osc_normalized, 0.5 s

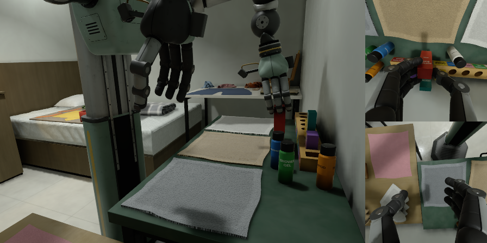R 420 -265 1071, -25 -7 -97, -25 97 0, 78, tips 0 -49 145, 23 47 147, 0 47 147, -23 47 147. L 499 147 981, 20 5 -98, -27 96 -1, 25, tips 0 20 145, 23 -16 146, 0 -23 147, -23 -15 146. Base. Camera 696 -539 1121, -61 75 -25, 78 62 -5

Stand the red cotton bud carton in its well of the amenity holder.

[0.000, 0.000, 0.000, 0.000, 0.000, 0.000, -0.26, 0.000, 0.000, 0.000, 0.000, 0.000, 0.000, 0.000, 0.000, 0.000, 0.000, 0.000, 0.000, 0.229, -0.176, 0.222, -0.003, -0.001, -0.014, 0.83, 0.000, 0.014, 0.004, 0.000, -0.007, -0.001, 0.000, -0.024, 0.007, 0.000, -0.008, 0.000, 0.000, 0.000, 0.000]
